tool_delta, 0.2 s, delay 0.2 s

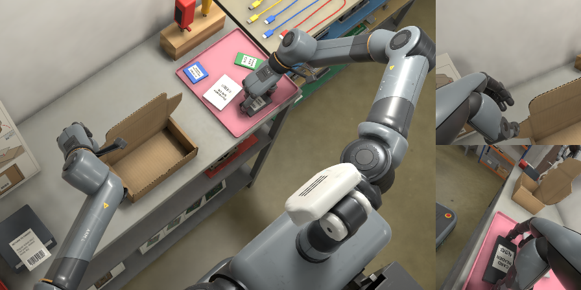R 276 1522 788, 0 100 0, -85 0 -52, 53, tips 15 -1 123, 28 93 125, 6 44 64, -13 42 57. L -150 1341 557, 26 94 23, 67 0 -74, 29, tips 16 -24 123, 26 -70 125, 6 -70 124, -13 -41 67. Camera 1544, 10 92 39, 99 -11 0

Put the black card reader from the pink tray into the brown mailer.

R498540441500500498485t504523500i498477500m500501500r500501500 L500500500500500500501t500500501i500500500m500500500r500500500
